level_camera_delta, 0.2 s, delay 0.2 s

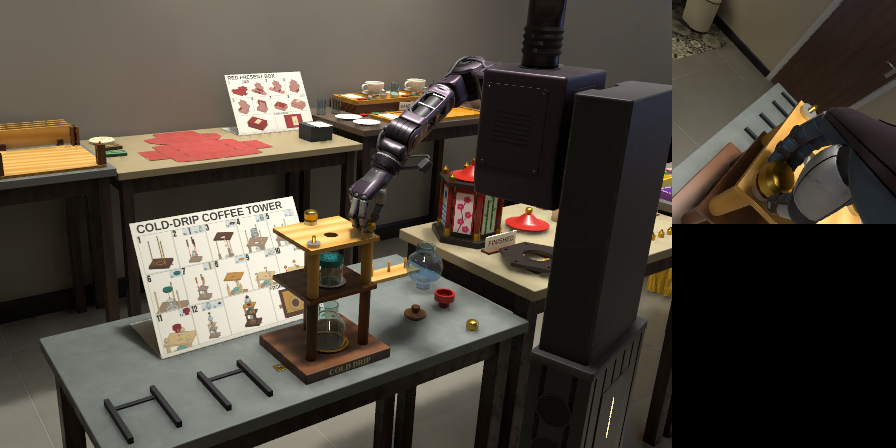R 83 474 1364, -1 100 0, -76 -1 -65, 19, tips 6 23 104, 21 54 105, 5 55 104, -9 36 47, -18 35 43. Base. Camera 777, 1 33 94, 100 -3 0

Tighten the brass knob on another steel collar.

R500499500500514499485t519529487i496483493m499489495r500499500l500500500 B500500500
